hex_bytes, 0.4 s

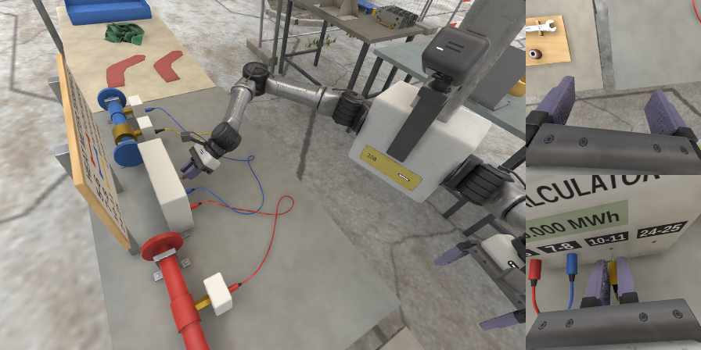R -193 635 539, -70 59 -41, -50 0 86, 13. L 386 422 130, -38 91 -13, -25 3 97, 94. Base. Camera 710, 6 76 65, 100 -8 0

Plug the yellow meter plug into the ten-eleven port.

88280289F800800800FFF800800800800800800000800800800
